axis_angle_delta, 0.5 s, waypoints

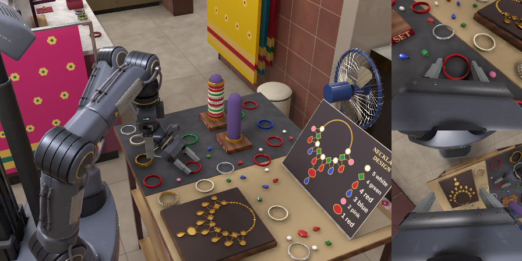R 308 10 402, 0 0 -100, 0 100 0, 110. L 451 355 17, 69 -43 -59, -52 -85 0, 69. Base. Camera 340 -945 1093, 8 82 -57, 99 -12 -2

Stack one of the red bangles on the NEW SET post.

right position: 0.0 0.0 0.0; rotation: -0.41 -0.91 -0.09 0.1
left position: 3.5 2.5 15.1; gripper: 6.5
base: 0.0 0.0 0.0
